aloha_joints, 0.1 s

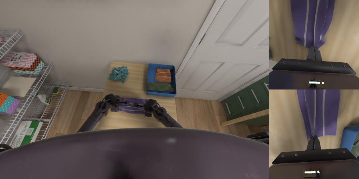R joints -7 17 -36 92 -1 -68 -42, 378 -110 799, 21 -3 -98, 97 -13 22, 2. L joints -4 13 -26 86 -13 -65 -57, 420 115 797, 21 -3 -98, -97 13 -21, 4. Torso joints 896. Base. Camera 119 -3 1589, 49 -2 -87, -4 -100 0
[-0.061, 0.220, -0.461, 1.507, -0.233, -1.142, -0.988, 0.03, -0.123, 0.305, -0.625, 1.614, -0.023, -1.184, -0.730, 0.02, 0.896, 0.000, 0.000, 0.000]

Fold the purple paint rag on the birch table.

[-0.057, 0.222, -0.472, 1.486, -0.224, -1.123, -0.987, 0.04, -0.116, 0.302, -0.635, 1.584, -0.018, -1.162, -0.727, 0.00, 0.896, 0.000, 0.000, 0.000]
